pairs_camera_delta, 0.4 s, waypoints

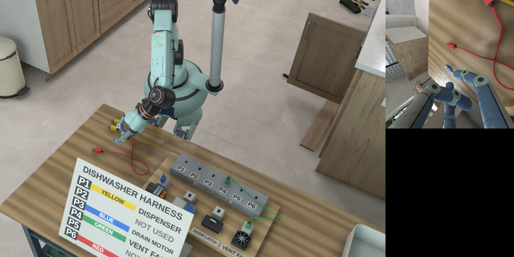R -288 33 1601, -71 58 40, 62 78 -2, 26, tips 0 28 102, 15 8 147, -15 9 146. Base. Camera 1333, 9 -68 -72

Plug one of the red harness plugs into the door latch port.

position x=-46 y=+21 z=+52 rotation rx=+26.7 ry=-10.7 rz=-7.6 grip=-1 thumb thumb_x=+0 thumb_y=+0 thumb_z=-1 index index_x=+0 index_y=+0 index_z=+0 middle middle_x=+0 middle_y=+0 middle_z=+0 | base forward=+0 left=+0 turn_left=+0.0
